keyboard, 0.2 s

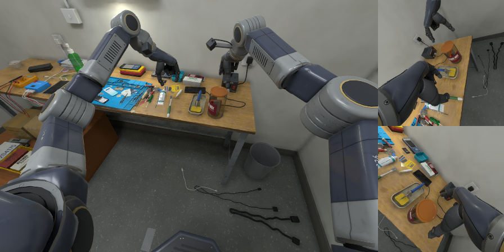R 158 325 596, 3 100 0, -4 0 100, 96, tips 15 -12 123, 24 104 125, 6 106 125, -10 41 65, -22 39 59. L -83 321 566, 1 100 0, -89 0 -46, 30, tips 15 -16 124, 15 -78 126, 7 -44 74, -10 -40 66, -21 -39 60. Camera 547, 0 73 69, 100 0 0

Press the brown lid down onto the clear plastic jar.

R> d31 r17 s24 x1 ring 0 -1 0 L> x1
